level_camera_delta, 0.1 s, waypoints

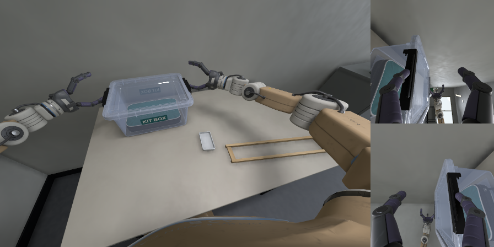R 32 308 602, -87 5 50, 5 100 -2, 106, tips 0 -64 146, 0 58 149. L -403 308 484, 50 4 86, 3 -100 3, 104, tips 0 63 146, 0 -57 149. Base. Head -15 48. Camera 1321, 0 74 67, 100 0 0

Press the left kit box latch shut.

R521501503500500502507t500498500i500508498 L480500492500500499505t500503500i500494499 B500501500 E503499
